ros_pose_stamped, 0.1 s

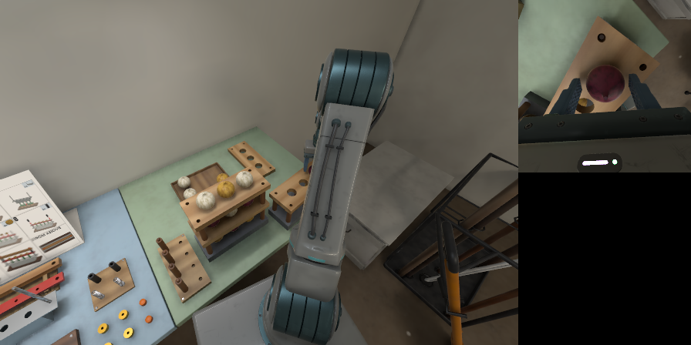R 445 -323 161, 0 0 -100, -54 -84 0, 66. Base. Camera -3 116 771, 62 -28 -73, -41 -91 0
pose: {position: {x: 0.4447, y: -0.3231, z: 0.1608}, orientation: {x: -0.960, y: 0.281, z: 0.002, w: 0.000}}
gripper: {position: 0.0664}
base: {forward: 0.0000, left: 0.0000, turn_left: 0.000}

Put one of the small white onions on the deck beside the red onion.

pose: {position: {x: 0.4463, y: -0.3194, z: 0.1977}, orientation: {x: -0.960, y: 0.282, z: 0.000, w: 0.000}}
